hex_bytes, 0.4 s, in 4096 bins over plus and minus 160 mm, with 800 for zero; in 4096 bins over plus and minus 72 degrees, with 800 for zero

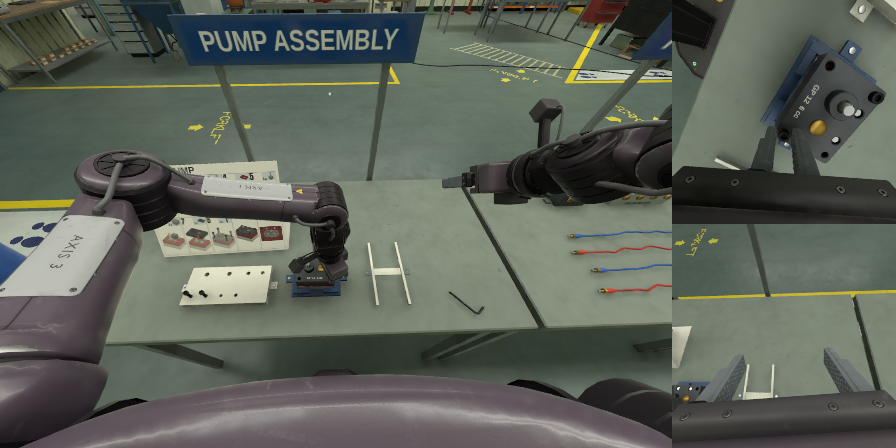R 279 308 357, -8 71 70, 99 0 12, 92. L -17 591 281, 0 100 0, -47 0 88, 18. Base. Camera 675, 0 78 62, 100 0 0

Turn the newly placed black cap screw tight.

8008008008008008002A47FB7FF7FD7FD8053FAD71800800800
